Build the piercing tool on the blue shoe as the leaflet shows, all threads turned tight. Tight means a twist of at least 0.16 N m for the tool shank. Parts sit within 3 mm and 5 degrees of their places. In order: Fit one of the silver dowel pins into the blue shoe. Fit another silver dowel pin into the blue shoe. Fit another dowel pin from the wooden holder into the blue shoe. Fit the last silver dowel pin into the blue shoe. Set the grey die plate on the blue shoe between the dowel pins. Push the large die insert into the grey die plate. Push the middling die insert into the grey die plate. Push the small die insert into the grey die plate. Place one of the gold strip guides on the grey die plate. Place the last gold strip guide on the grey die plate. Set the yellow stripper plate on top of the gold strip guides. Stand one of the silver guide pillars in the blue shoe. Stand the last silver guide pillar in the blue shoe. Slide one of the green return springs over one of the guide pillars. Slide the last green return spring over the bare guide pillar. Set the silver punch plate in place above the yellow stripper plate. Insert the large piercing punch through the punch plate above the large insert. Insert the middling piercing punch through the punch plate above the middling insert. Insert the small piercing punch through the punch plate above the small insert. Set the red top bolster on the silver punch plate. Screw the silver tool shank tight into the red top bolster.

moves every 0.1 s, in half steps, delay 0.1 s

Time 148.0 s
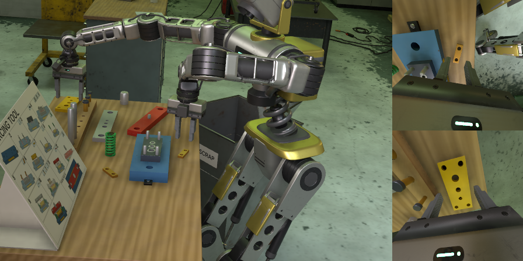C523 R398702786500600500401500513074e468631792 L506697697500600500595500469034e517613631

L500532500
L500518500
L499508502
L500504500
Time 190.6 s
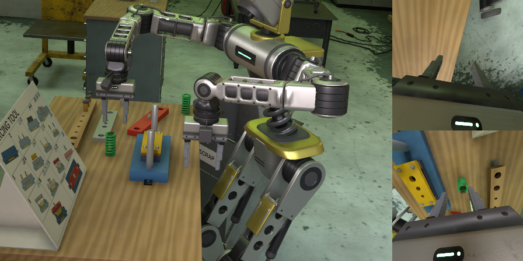C523 R451681686500600500400500498049e461617757 L518676610500600500600500501068e586614586

R494528505
R499516502
R501508498
R501504498
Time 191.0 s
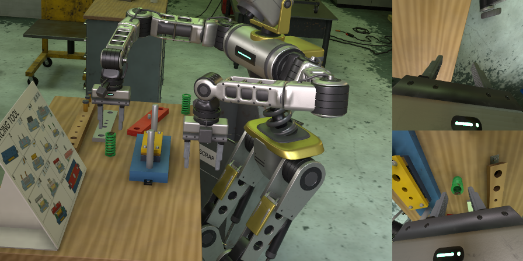C523 R449687688500600500400500499049e461620759 L518676610500600500600500501068e586614586

hold
hold
R500512500
R500526500
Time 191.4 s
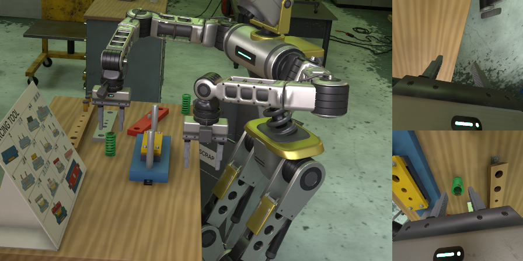C523 R449688688500600500400500499049e461621758 L518676610500600500600500501068e586614586

R500540500
R500544500
R500534500
R500520500
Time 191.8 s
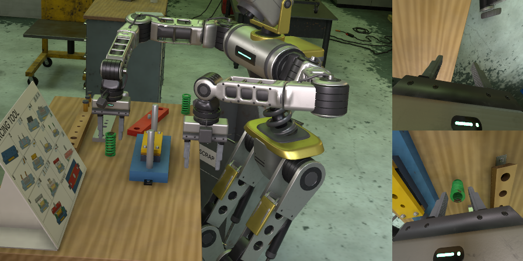C523 R449696688500600500400500499049e460624758 L518676610500600500600500501068e586614586

R500508500
R500504500
hold
R500500500500500500473
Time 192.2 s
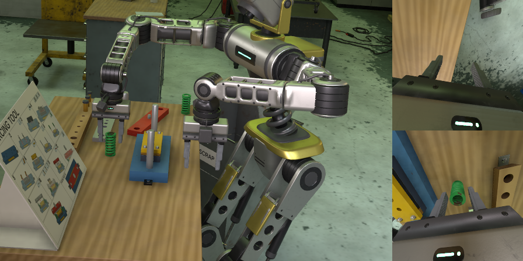C523 R449698688500600500400500499049e460626757 L518676610500600500600500501068e586614586

R500500500
hold
hold
R500494500
R500482500
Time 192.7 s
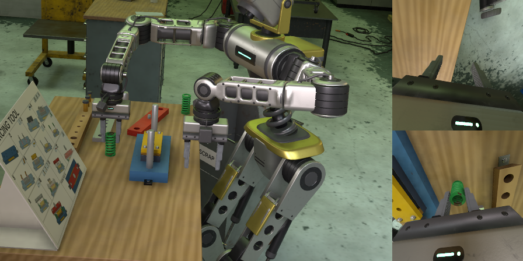C523 R449698688500600500400500499032e460626757 L518676610500600500600500501068e586614586

R505460493
R515440486
R530428472
R542428458e504460466
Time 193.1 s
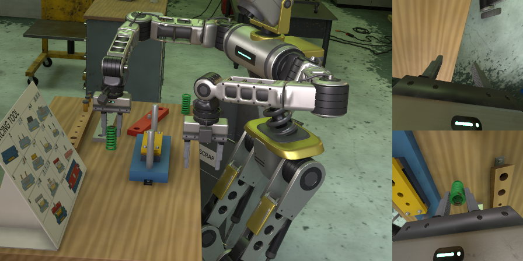C523 R450691687500600500400500499032e461622757 L518676610500600500600500501068e586614586

R551430445e508458451
R556432442
R556432442
R556432442
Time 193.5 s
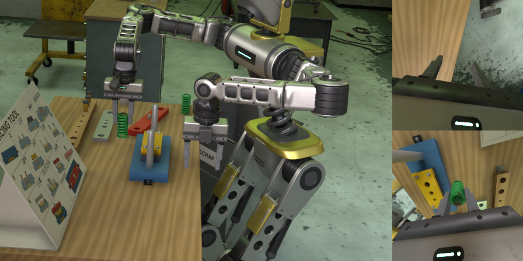C523 R460676677500600500400500498032e462614748 L518676609500600500600500501068e586614586

R556430442
R556430442
R558438443
R558450443
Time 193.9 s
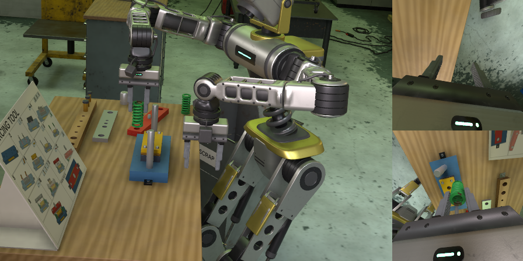C523 R472661664500600500400500499032e466607736 L518676610500600500600500501068e586614586

R545476454
R526512474
R507532490
R501528498
